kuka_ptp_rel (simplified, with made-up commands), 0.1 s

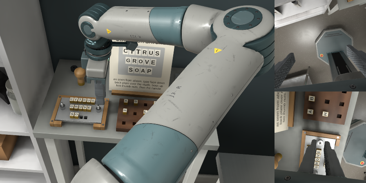R joints 108 33 -113 110 -79 73 -26, 563 -150 980, 0 0 -100, -99 -14 0, 19. L joints -31 140 75 132 139 -81 82, 331 161 1233, 0 0 -100, 0 -100 0, 128. Torso joints 711. Camera 6 -332 1611, 69 9 -72, 19 -98 6

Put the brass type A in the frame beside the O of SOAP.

R: PTP_REL {A1 0.18, A2 0.97, A3 -0.88, A4 -1.69, A5 0.31, A6 -0.17, A7 -2.82}
L: PTP_REL {A1 0.06, A2 0.00, A3 0.05, A4 -0.11, A5 0.10, A6 -0.12, A7 -0.06}
SET_torso({t1 -0.9})
